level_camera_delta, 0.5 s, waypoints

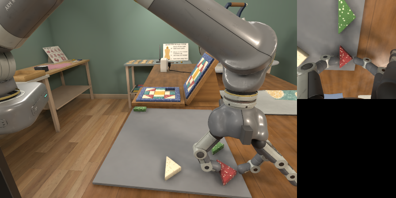R 183 319 326, 2 100 0, 99 -1 -14, 37, tips 0 -31 158, 30 125 157, 0 29 160, -30 124 157. Base. Camera 340, -1 36 93, 100 4 0

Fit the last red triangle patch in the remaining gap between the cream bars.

R500500500500500500479t500504499i500497502m500492499r500498502 B501500500
